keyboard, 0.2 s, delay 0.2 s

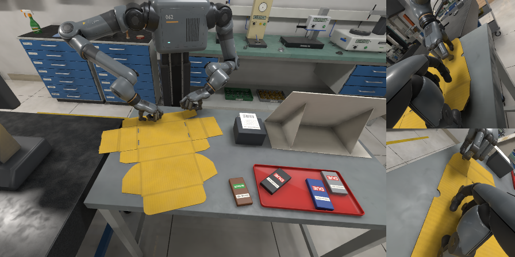R -197 583 709, -1 100 -1, 100 1 7, 29, tips 18 15 108, 27 76 108, 6 44 75, -13 40 67. L 1 556 770, -23 97 -10, 89 25 39, 33, tips 17 -11 110, 27 -77 109, 6 -44 75, -13 -40 67. Base. Camera 584, 2 66 75, 100 -3 0

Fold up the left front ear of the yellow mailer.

R> a1 index 0 1 1 L> a12 r12 s3 k3 j7 x8 thumb 0 -2 -1
